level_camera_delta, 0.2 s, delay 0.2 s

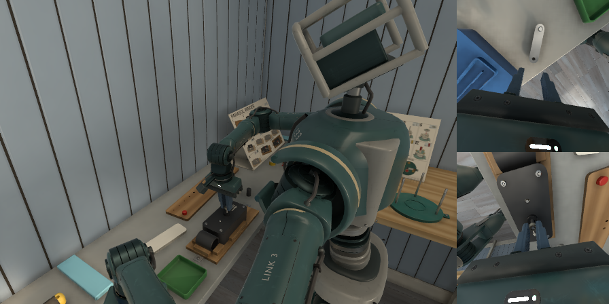R -2 542 725, 10 99 14, -84 1 54, 14. L -173 582 338, 0 100 0, 100 0 8, 35. Base. Camera 1494, 0 43 90, 100 -1 0

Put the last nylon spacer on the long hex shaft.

R500515500500500500486 L500500500
